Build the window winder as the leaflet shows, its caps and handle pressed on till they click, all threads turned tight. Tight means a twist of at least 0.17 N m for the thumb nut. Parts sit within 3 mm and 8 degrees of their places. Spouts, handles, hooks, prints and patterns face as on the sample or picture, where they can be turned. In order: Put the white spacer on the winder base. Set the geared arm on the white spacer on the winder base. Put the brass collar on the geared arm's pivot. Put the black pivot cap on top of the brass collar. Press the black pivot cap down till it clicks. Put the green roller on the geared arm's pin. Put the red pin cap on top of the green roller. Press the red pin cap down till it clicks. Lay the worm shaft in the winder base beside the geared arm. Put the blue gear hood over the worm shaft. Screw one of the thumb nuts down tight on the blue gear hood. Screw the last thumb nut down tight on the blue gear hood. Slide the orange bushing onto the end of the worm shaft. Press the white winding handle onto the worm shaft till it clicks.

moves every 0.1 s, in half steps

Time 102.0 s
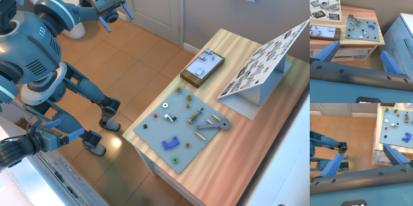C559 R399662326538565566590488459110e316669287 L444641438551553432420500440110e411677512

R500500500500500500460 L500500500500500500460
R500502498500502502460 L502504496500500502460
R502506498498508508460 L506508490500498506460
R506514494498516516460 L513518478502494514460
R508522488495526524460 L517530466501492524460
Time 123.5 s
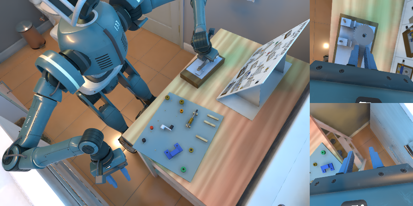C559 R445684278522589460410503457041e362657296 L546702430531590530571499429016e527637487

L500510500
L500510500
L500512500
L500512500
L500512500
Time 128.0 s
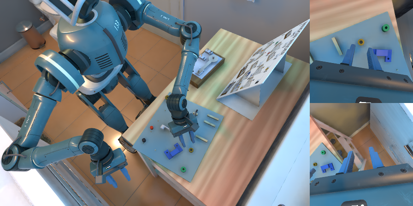C559 R445684278522589460410503457041e362657296 L510710320519588456408500461033e518645416

L500500500
L500494500
L500482500
L504478490
L515488472500498502500
L519504467
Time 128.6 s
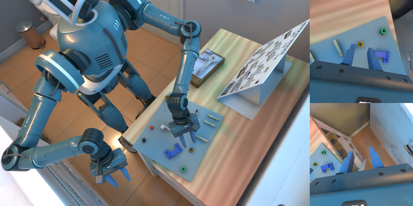C559 R445684278522589460410503457041e362657296 L511706318519588456408500461033e517644414

L513518476
L504520490
L500512498
L500504500
hold
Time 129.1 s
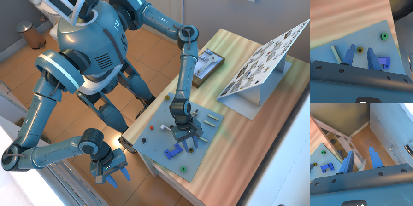C559 R445684278522589460410503457041e362657296 L512710315518588456408499461033e515647412

hold
L502508500
L502518500
L500526500502502500500
L498528500
L500526500
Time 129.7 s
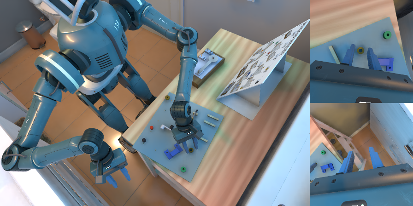C559 R445684278522589460410503457041e362657296 L513714315518588457408500461033e514649411

L500522500
L500512500
hold
hold
L500500500500500500467
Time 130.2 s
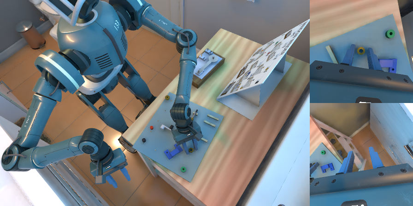C559 R445684278522589460410503457041e362657296 L513717315518588457408500461033e513651411

hold
hold
hold
hold
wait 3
L500486500
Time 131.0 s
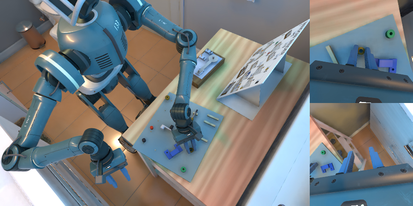C559 R445684278522589460410503457041e362657296 L513717315518588457408500461019e513651411

L502470504500498500500
L509448522500494500500
L517436544502490502500e535452535
L528436577504482502500
L537446603504474504500
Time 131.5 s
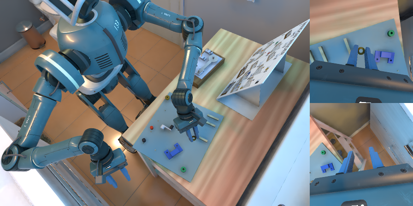C559 R445684278522589460410503457041e362657296 L516704324521589459411500454019e520642418

L543460619504470504500
L544468623506470504500
L542476625506468502500
L544480627504468502500
L544484627504468502500e519478605
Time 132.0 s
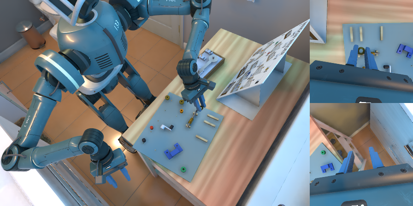C559 R445684278522589460410503457041e362657296 L528696359529590469429499430018e531635445

L544488629504468502500
L544492629504468500500
L544494629502468498500
L544496629502468498500
L544498629502468498500e479498613
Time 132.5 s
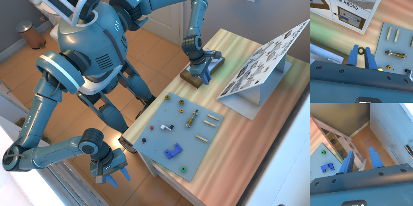C559 R445684278522589461410503457041e362658296 L539693392537590479451500413018e531633474

L544502627500468498500e469500611
L542504627500468496500e461504609
L542508627500468496500e453514603
L542510623498468496500e445512596
L537518611498472496500
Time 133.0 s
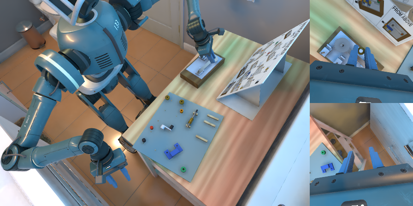C559 R445684278522589460410503457041e362656296 L550695425544589490478500402018e520635502

L529520591498478496500
L520520561500484496500
L511520534
L506512514500496498500
hold
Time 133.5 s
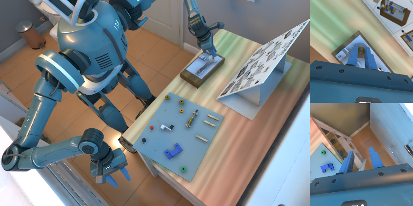C559 R445684278522589460410503457041e362657296 L554700437548588494488500401018e512637512

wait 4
L500500498
hold
hold
hold
L500502500
L500506500
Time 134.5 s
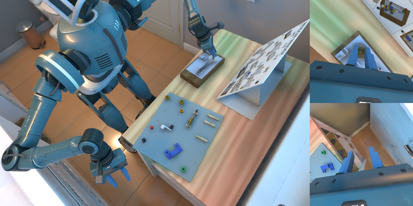C559 R445684278522589460410503457041e362657296 L554700437548588494488500401018e512637512

L500510500500500502500
L500512500
L500512500
L498512502
L500512502
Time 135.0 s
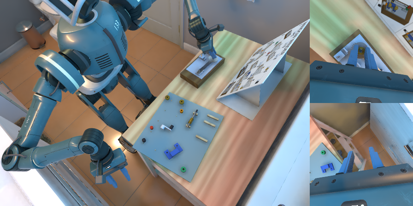C559 R445684278522589460410503457041e362657296 L554703437547588494488500401018e513638512

L500512500
L500512500
L500512500
L500512500
L500508500
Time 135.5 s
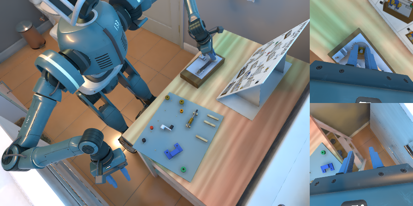C559 R445684278522589460410503457041e362657296 L554706437547588494488499401018e513638511

L500504500
hold
hold
L500500500500500500510
hold
